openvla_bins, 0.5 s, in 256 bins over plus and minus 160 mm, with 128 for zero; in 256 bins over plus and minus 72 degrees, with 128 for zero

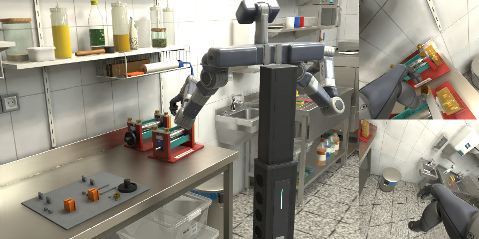R 727 -182 2167, 3 97 26, -34 -24 91, 70, tips 15 4 124, 24 89 126, 6 89 125, -10 41 65, -22 39 59. L -6 -32 2273, 3 96 26, 81 14 -58, 34, tips 16 -24 123, 23 -73 125, 6 -73 125, -9 -40 66, -21 -39 59. Base. Camera 768, -3 -97 -26

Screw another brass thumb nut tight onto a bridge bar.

128 128 128 128 128 128 187 128 128 128 128 128 128 128 128 128 128 128 128 128 128 128 131 134 128 128 128 128 107 127 126 128 128 130 128 128 130 128 128 128 128 128 128 128 128 128 128
